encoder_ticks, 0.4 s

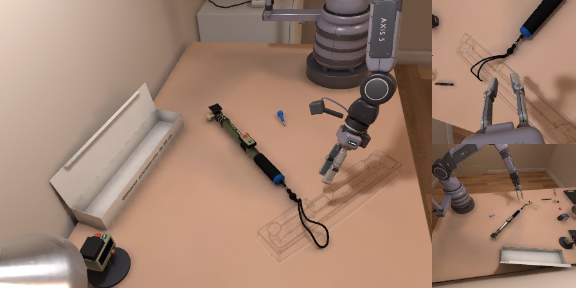R joints -5 60 93 -70 24 -28, 547 -31 838, 33 -36 -87, -94 -19 -28, 24. Camera 1085 -83 1406, -70 -24 -67, -24 97 -10
1992,2727,3102,1247,2326,1729,24

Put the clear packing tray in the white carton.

1956,2743,3076,1195,2354,1609,24
